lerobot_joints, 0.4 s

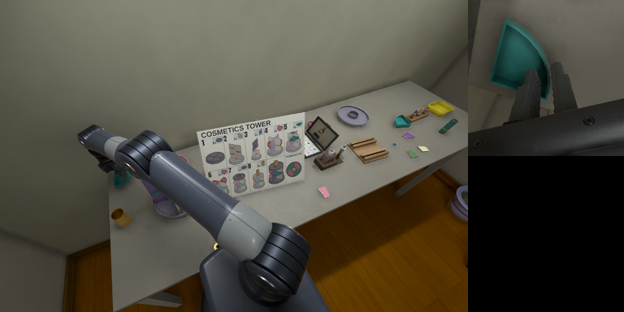R joints -34 78 27 0 75 85, 613 374 59, 0 0 -100, -78 -63 0, 15. Torso joints 521. Base. Camera 11 125 760, 57 -25 -78, -39 -92 0
{"j1.pos": -34.0, "j2.pos": 78.0, "j3.pos": 27.4, "j4.pos": 0.2, "j5.pos": 74.6, "j6.pos": 84.7, "grip.pos": 14, "t1.pos": 520.8, "forward.pos": 0.0, "left.pos": 0.0, "turn_left.pos": 0.0}

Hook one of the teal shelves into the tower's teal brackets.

{"j1.pos": -34.0, "j2.pos": 79.6, "j3.pos": 27.1, "j4.pos": 0.2, "j5.pos": 73.2, "j6.pos": 84.7, "grip.pos": 14, "t1.pos": 520.8, "forward.pos": 0.0, "left.pos": 0.1, "turn_left.pos": 0.0}
